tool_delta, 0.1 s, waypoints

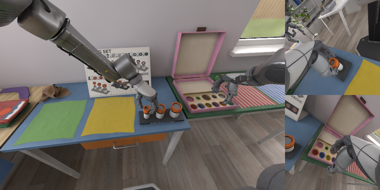R 361 333 361, 0 100 0, 3 0 100, 60, tips 12 13 134, 26 89 135, 7 89 136, -11 44 71. L 19 407 348, 0 100 0, -90 0 44, 40, tips 14 -23 134, 25 -79 136, 7 -79 135, -11 -43 71. Base. Head -8 42. Camera 1249, 0 67 74, 100 0 0

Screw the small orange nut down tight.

R500501500500500499501t500500501i500500500m500500500r500499500 L500499500500499434499t500500500i500500500m500500500r500500500 B500500500 E501500
